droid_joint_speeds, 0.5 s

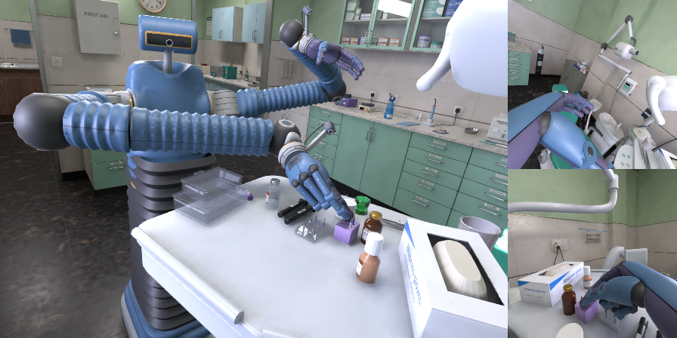R joints 102 23 -96 94 -156 86 -36, 923 2 41, 78 26 -57, 50 -81 32, 0, tips 17 41 143, 14 54 143, 7 35 71, -10 35 57. L joints 116 68 -70 134 59 -100 149, 582 318 282, 83 -37 -42, -36 -93 10, 116, tips 15 27 139, 23 -111 142, 6 -111 142, -11 -112 137. Torso joints 366. Camera 1226 -436 306, -75 55 -36, 56 82 8

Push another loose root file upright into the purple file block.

[0.03, -0.01, -0.02, 0.00, 0.02, 0.00, 0.02, 1.00, 0.000, 0.000, 0.000, 0.001, -0.003, -0.001, -0.001, -0.001, -0.003, 0.000, 0.000, 0.000, 0.01, 0.00, 0.00, -0.01, 0.01, 0.00, -0.01, 0.00, 0.000, 0.000, 0.000, 0.000, 0.000, 0.000, 0.000, 0.000, 0.000, 0.000, 0.000, 0.000, -0.005]
